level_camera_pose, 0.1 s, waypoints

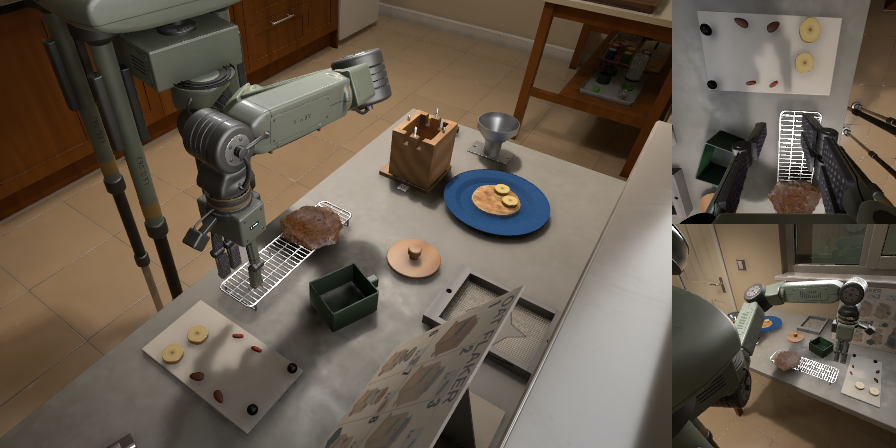R -147 595 543, 0 100 0, -83 0 56, 44. Base. Camera 711, 1 67 74, 100 -1 0
R463649386500600500417500556044 B500500500

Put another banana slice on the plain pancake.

R452652379500600499417500556044
